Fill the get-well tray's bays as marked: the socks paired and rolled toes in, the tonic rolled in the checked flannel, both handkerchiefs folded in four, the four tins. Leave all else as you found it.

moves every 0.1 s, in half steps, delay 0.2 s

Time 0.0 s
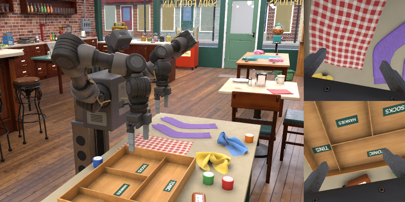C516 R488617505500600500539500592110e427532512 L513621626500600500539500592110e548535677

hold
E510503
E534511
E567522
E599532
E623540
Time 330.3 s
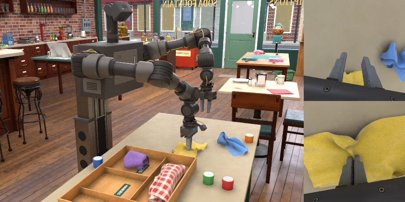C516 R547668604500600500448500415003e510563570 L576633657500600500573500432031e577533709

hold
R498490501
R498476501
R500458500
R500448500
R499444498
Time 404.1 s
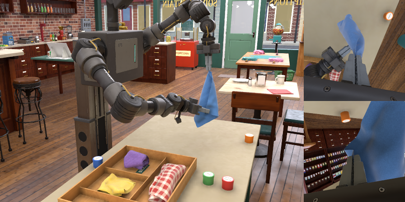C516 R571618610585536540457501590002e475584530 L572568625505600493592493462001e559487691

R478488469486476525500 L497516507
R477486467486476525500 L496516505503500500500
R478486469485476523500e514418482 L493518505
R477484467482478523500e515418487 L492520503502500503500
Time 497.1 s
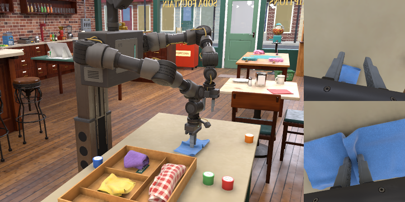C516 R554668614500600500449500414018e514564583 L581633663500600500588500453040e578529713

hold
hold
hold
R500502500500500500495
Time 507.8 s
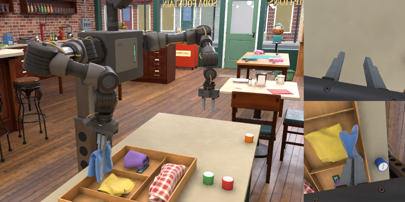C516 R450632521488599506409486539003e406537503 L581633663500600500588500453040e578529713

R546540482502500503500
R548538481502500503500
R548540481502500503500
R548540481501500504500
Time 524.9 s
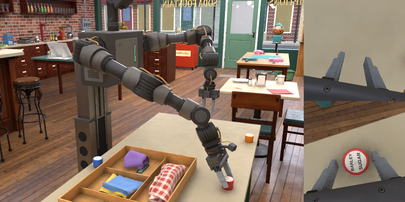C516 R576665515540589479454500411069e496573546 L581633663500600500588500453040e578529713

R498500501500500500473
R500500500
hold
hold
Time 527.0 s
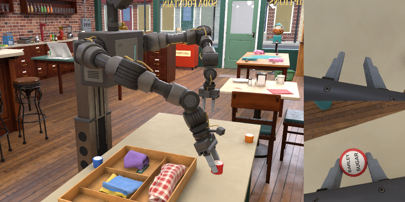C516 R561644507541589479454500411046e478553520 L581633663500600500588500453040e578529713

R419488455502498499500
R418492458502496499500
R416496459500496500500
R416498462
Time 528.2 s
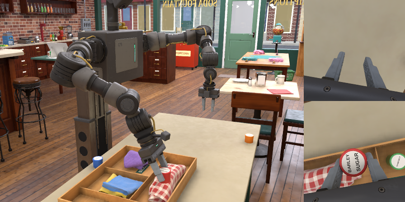C516 R509639482542589482460500408046e427546502 L581633663500600500588500453040e578529713

R416500462500498500500
R418510461
R424522459
R438542465
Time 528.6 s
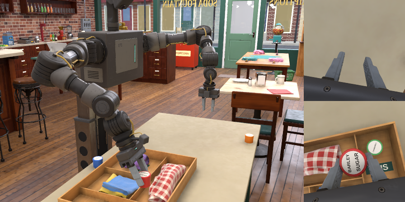C516 R489639474542589482462500408046e407546503 L581633663500600500588500453040e578529713

R454562474
R475580486
R492584496
R498570501
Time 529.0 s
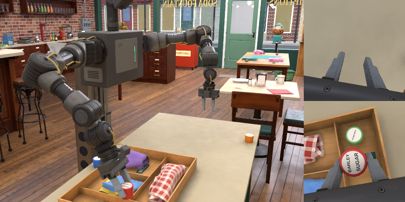C516 R478647468542589483462500408046e404548504 L581633663500600500588500453040e578530713

R500550503
R501524502
hold
R500500500
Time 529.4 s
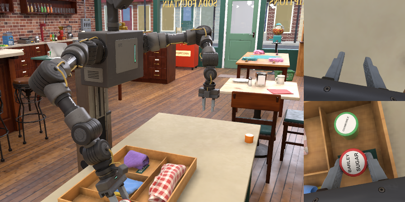C516 R477661467542589483462500408046e410555503 L581633662500600500588500453040e578529713

hold
hold
R500500500
R500502500
R500506500
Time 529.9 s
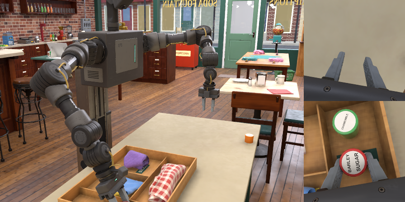C516 R477663467542589482462500408046e411555503 L581633663500600500588500453040e578529713

R501506502
R500506503
R500500500
hold
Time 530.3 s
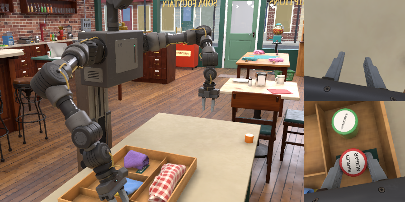C516 R477663467542589482462500408046e411556503 L581633663500600500588500453040e578529713

R500500500
hold
hold
hold
R500500500500500500512
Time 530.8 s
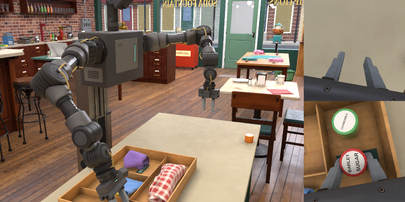C516 R477663467542589482462500408046e411556503 L581633663500600500588500453040e578530713

hold
hold
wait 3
R497476502
R495450503
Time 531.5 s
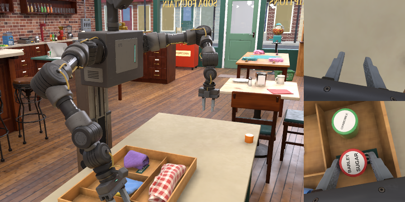C516 R477664467542589482462500408058e411556503 L581633663500600500588500453040e578529713

R498422504
R505410511500500500503
R530418528
R554436548500500497505
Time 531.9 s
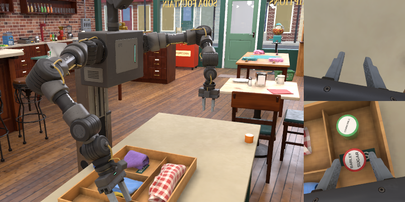C516 R477655468542589482461500408058e406552504 L581633662500600500588500453040e578530713

R570454560
R577466566499500496500
R579474569
R574480570498500497503e556492492
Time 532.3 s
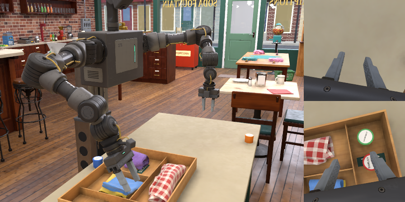C516 R488640478544588482461500408063e406547503 L581633663500600500588500453040e578530713

R577484570498500497500
R578490572
R577496573500500497500
R575498574499500496500
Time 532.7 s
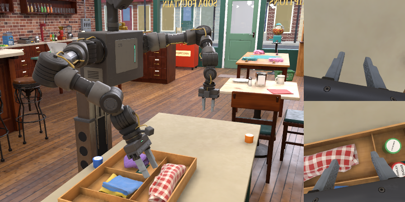C516 R502636490546587481461500408066e415546502 L581633663500600500588500453040e578530713

R574500575
R574500575498500497503
R575500574e591506514
R574500575500500497500e592500518
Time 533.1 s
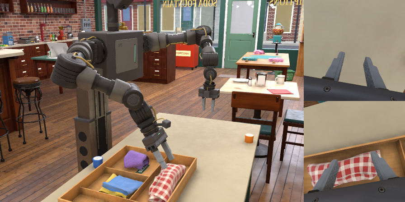C516 R519636507547586480461500408066e436548503 L581633663500600500588500453040e578530713

R574500575500498497500
R572500576498498497500
R571500575
R571500575499500498500
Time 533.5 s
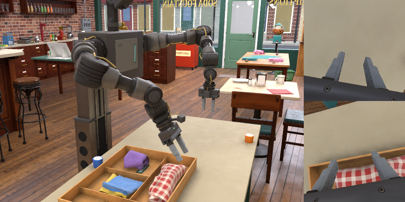C516 R535636522549585480462501408069e455549507 L581633663500600500588500453040e578530713

R572502576500500497500
R569502576499498496500e582508549
R553502560
R537500542
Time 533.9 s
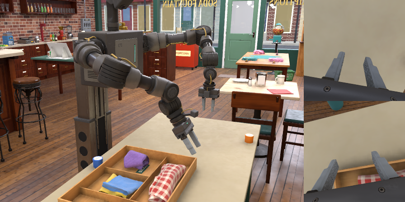C516 R548636536551584480462501408069e469551514 L581633663500600500588500453040e578529713

R519500523
hold
hold
hold
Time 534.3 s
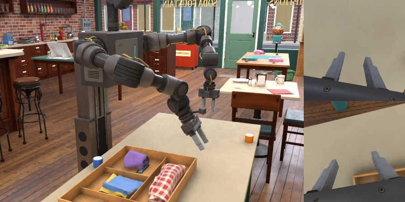C516 R557637546552583480463501407069e479552521 L581633663500600500588500453040e578530713

hold
B500500503
B500500513
B500500528
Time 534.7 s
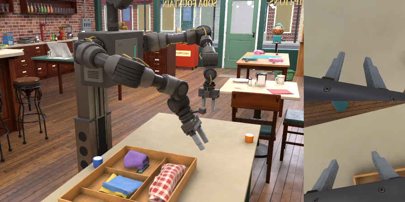C516 R557637546552583480463501407069e479552521 L581633663500600500588500453040e578530713

R501500504 L501500504 B500500543
B500500554
R503500505 B500500564
R502498504 L499500503 B500500570
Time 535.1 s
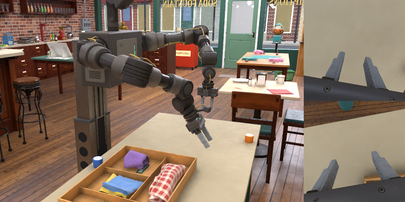C516 R565637554553583484469501405069e489552524 L580633673500600500592500460040e574529723

B500500576
B500500575
L499500503 B500500571
B500500565
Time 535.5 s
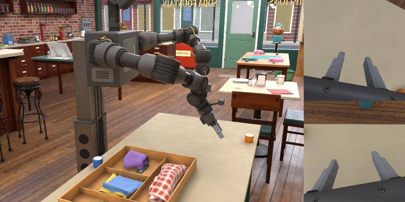C516 R587637587556583496493501400069e523552543 L574633706500600500598500482040e553529757

B500500557
L499498496 B500500547
R499500496 B500500534
B500500519
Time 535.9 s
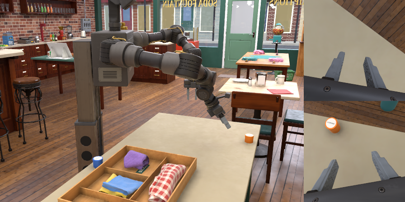C516 R598637617555583507511501401069e543552559 L563633731500600500600500501040e535530775

L502500496
R498502494
hold
R500500498 L500498498
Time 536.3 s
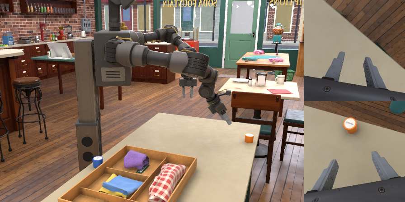C516 R600637624555583509516500401069e546552563 L560633737500600500600500506040e531530778

R500498502
hold
hold
hold
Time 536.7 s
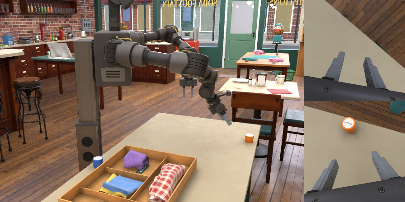C516 R600637624555583509516501401069e546552562 L560633736500600500600500506040e531530778

R514500503
R533502507
R551506512500500498500
R561510515
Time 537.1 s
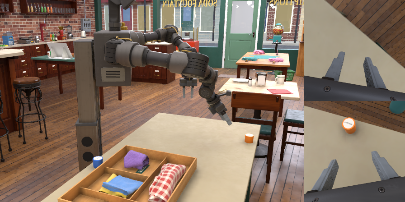C516 R602637624555583509516501401069e546552564 L560633736500600500600500506040e531529778

R567514515
R567518515500500498500
R563524513
R559528513
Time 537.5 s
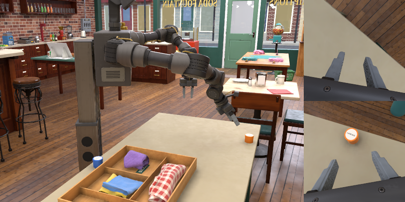C516 R614639627555583509516500401069e549555572 L560633736500600500600500506040e531529778

R557536513500500498500
R553544512
R545552510500500498500
R535558507
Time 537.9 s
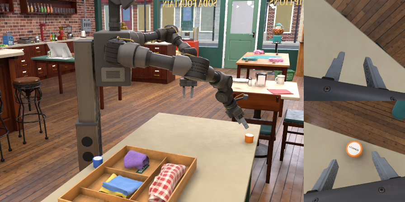C516 R627646629556582509516500401069e550561583 L560633736500600500600500506040e531529778

R524564504
R518564503
R510554501
R504538502
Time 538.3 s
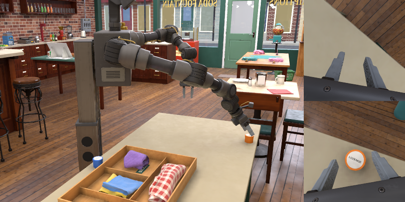C516 R634658631556582509516500401069e549572596 L560633736500600500600500506040e531529778

R500520500
hold
hold
R500502500500500500473
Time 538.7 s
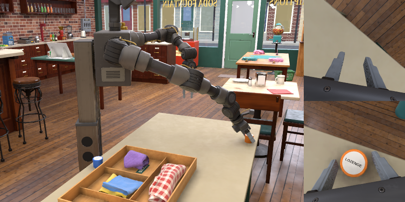C516 R635665631556582509516500401069e547576600 L560633736500600500600500506040e531529778

R500502500
hold
hold
hold
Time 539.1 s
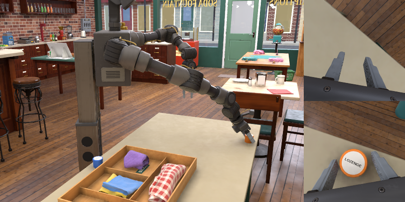C516 R635665631556582509516500401060e547576601 L560633736500600500600500506040e531530778

hold
R500498500500500500495
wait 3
R496480500
R492458499
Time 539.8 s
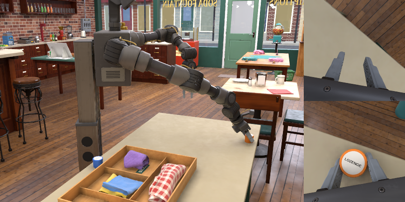C516 R635665631556582509516500401045e547576601 L560633736500600500600500506040e531530778

R486436495
R475424492
R463422487e510434425
R452430480e502438420
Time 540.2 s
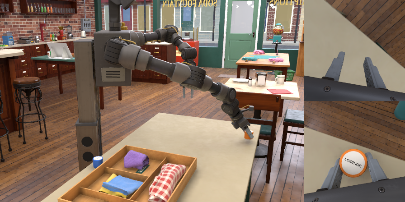C516 R633658631557582509516500401045e549570593 L560633736500600500600500506040e531530778

R442442473e496448422
R435450467
R429458464
R429468464
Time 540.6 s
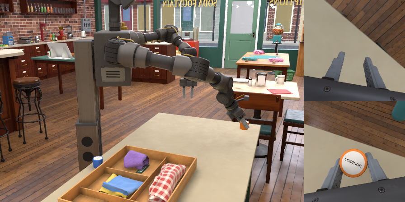C516 R624643627557582509516500401045e550558577 L560633736500600500600500506040e531530778

R439482469
R456490477
R477496490
hold
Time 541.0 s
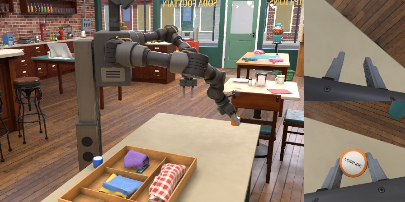C516 R610636620557582509516500401045e546552562 L560633736500600500600500506040e531530778

hold
hold
hold
B499500497
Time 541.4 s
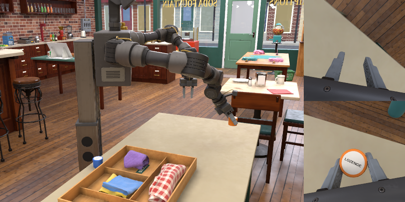C516 R607636619557582509516500401045e545552560 L560633736500600500600500506040e531530778

B496500489
B491500477
R498498496 B487500464
R495498492 L497496494 B483501452
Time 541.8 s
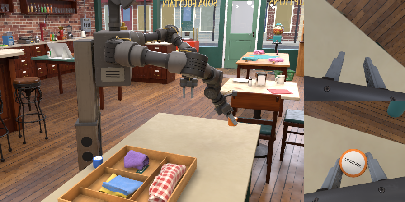C516 R606636617556582508515500401045e543552559 L561633735500600500600500504040e532529777

B479501442
B475501434
R496498499 B473502428
L498498501 B473502424
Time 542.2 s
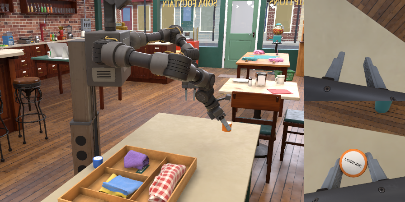C516 R589636591557582500499500400045e513552541 L562633715500600500599500489040e542530758

B472502422
R500498500500502500500 B471502421
R500498500 B471502424
L498500501 B473502428
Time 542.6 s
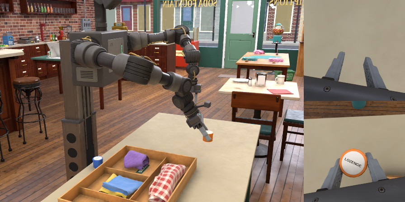C516 R561636562556582488480500402045e482552530 L560633689500600500595500469040e548529739

B475502433
B478501441
L501500502 B482501452
R504500502 B486501461
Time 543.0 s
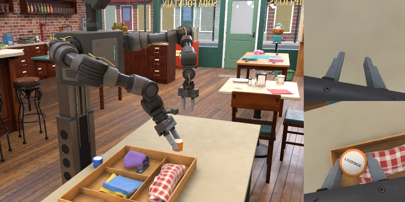C516 R520636537552582475456500410045e432552524 L550633660500600500585500447040e550530709

R506500503 L503502503 B490501473
L503502503 B494500486
R504500504 L503502506
hold
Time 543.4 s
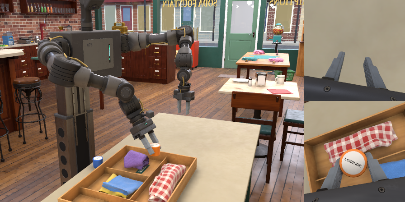C516 R503636529549582470447500415045e418552525 L544633649500600500579500439040e549530700

R503500500500498500500
hold
L497498497
hold
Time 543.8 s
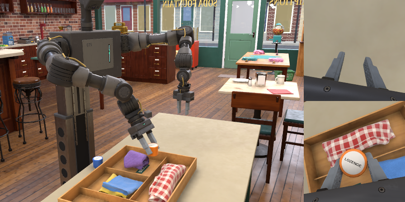C516 R502636529549582470447500415045e416552526 L544633649500600500579500439040e549530700

hold
hold
R493500482500498500500
R483500461500494500500
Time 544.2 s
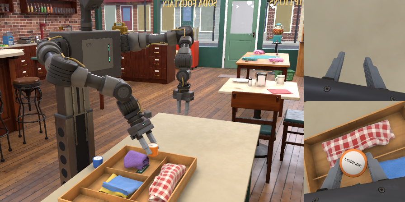C516 R502636529549582470447500415045e416552526 L543633649500600500579500439040e549530699

R473498437500492500500
R467498423500490500500
R462500415500490500500
R461500414500490500500
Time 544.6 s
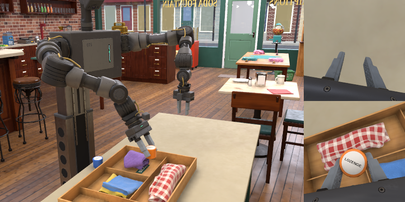C516 R498636520550582472451500413045e408551522 L543633649500600500579500439040e549530699

R461498417499490499500
R462498418500492497500
R461500417500494500500e466492492
R458500417500494500500
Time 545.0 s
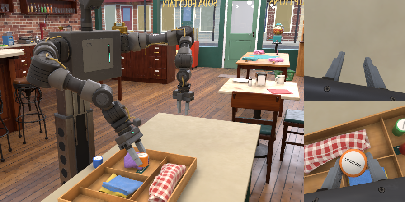C516 R490636502552582475457500410045e397551519 L543633649500600500579500439040e549530699

R457498418
R451502421500498500500
R440510436
R425520451
